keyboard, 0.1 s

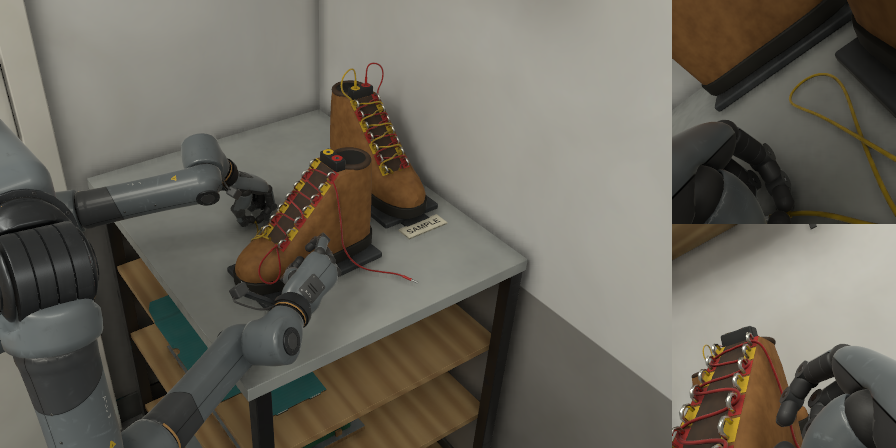R -49 855 1105, -14 33 93, 78 -54 31, 3, tips 17 33 108, 25 60 109, 6 44 75, -13 40 67. L -164 951 1338, -1 100 0, -71 0 -71, 0, tips 16 -38 107, 24 -52 109, 6 -44 66, -13 -41 59. Base. Camera 951, 0 58 81, 100 0 0

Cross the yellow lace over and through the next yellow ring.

L> middle 0 -1 -1
